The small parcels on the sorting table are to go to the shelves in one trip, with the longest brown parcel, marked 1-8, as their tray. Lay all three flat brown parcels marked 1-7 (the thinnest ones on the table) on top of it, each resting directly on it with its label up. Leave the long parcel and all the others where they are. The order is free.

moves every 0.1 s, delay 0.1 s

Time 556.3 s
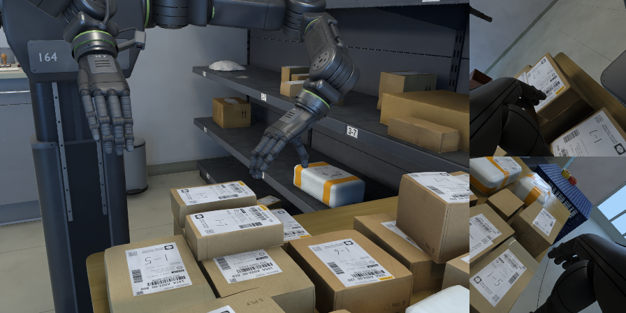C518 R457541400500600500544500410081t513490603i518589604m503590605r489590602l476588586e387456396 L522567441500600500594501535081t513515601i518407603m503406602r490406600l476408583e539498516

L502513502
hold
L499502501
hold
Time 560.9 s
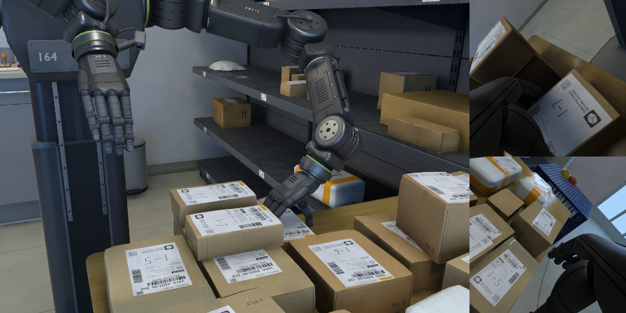C518 R457541400500600500544500410081t513490603i518589604m503590605r489590602l476588586e387456396 L524597440500600500596500528081t513513602i518408603m504410604r490410602l476411585e537509503

Lt500490503i500506502m500510501r500511500l500508505
Lt500498500i500497498r500504500l500507504
Lt500497500i500499499m499500500r500501500l500501500
Lt499489502i499503501m500501500l500499499
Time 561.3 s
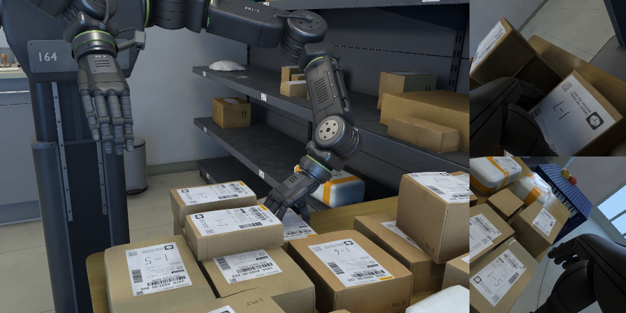C518 R457541400500600500544500410081t513490603i518589604m503590605r489590602l476588586e387456396 L524597440500600500596500528081t514510603i518410603m503417605r490417602l476418589e537509503

Lt499482503i499508503m500503500l500497499
Lt498484503r500503501
Lt498478503i500513503m500513500l500501501
Ll501500500
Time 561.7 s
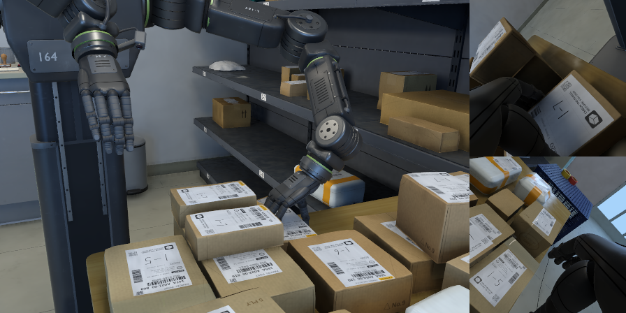C518 R457541400500600500544500410081t513490603i518589604m503590605r489590602l476588586e387456396 L524597440500600500596500528079t513507604i517414605m503417605r489416602l476417588e537509503

hold
Li500511502m501511500l500501501
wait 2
L499491500t498478503i500509502l500499500
L499481500
L499464500
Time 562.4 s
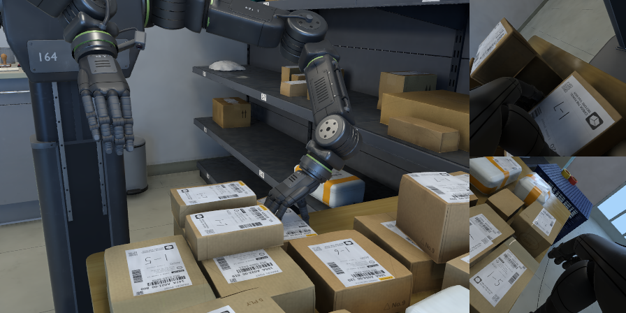C518 R457541400500600500544500410081t513490603i518589604m503590605r489590602l476588586e387456396 L524595440500600500596500528079t512508604i518415605m504417605r489417602l477417588e537508504

L498450500r501502500l500501501
L498438501
R498499501 L498432500e503475520
L498430497500498500500l499500500e502476517
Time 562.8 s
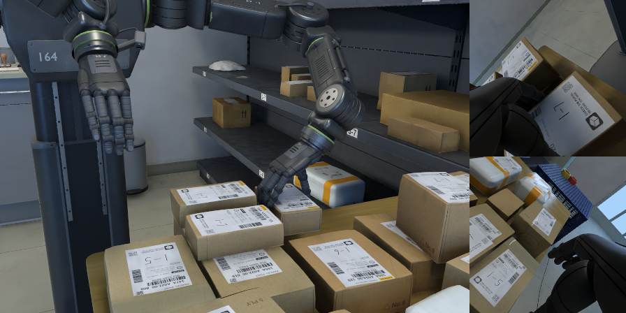C518 R457541400500600500544500410081t513490603i518589604m503590605r489590602l476588586e387456396 L524574440500600500596500528079t512508604i518415605m504417605r490416602l477417588e539501510

L497432491500494501500e501479512
L495448483500487501500t500477503l499499500e501485504
L493467476500481501500e501491496
L492484471500478500500
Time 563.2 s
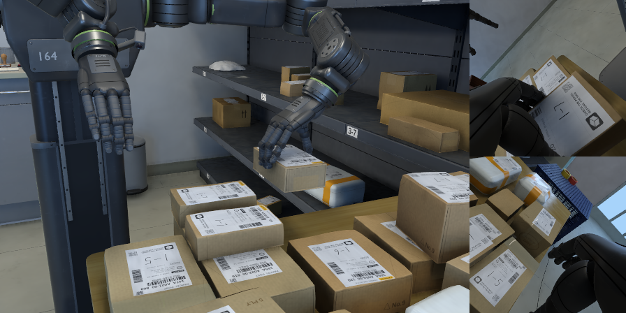C518 R457541401500600500544500410081t513490603i518589604m503590605r489590602l476588586e387456396 L523558436500600500592500539079t512508604i518415605m504417605r490416602l476416588e539495513

L491493469500477500500r500503501l501501501
L491498469500476500500
L491500469499476500500
L491501469499476500500r500502500l500499500
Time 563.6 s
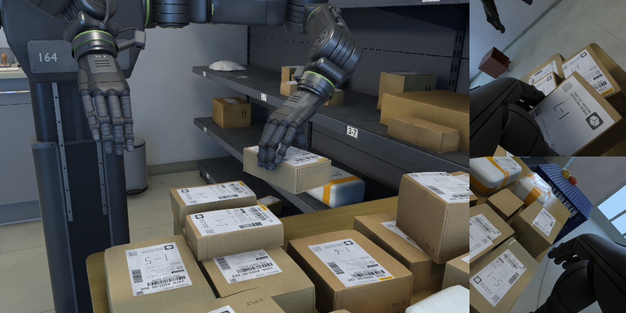C518 R457541400500600500544500410081t513490603i518589604m503590605r489590602l476588586e387456396 L520557425500600500578500562079t512508604i518415605m504417605r490416603l477417588e539495509

L491501469499476500500
L491501469500476500500
L491500468500475499500t500478503r500503500l500501501e500493478
L491500468500476499500e498492475
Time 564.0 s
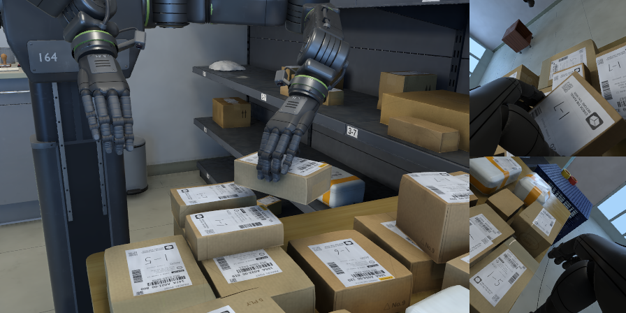C518 R457541400500600500544500410081t513490603i518589604m503590605r489590602l476588586e387456396 L517558414500600501555499584079t512508604i518415605m504417605r490416602l477417588e539494504

L491500469499476499500e498491474
L491500469499476499500
L491500469499476500500r500503501l500499500
L491500469499476500500
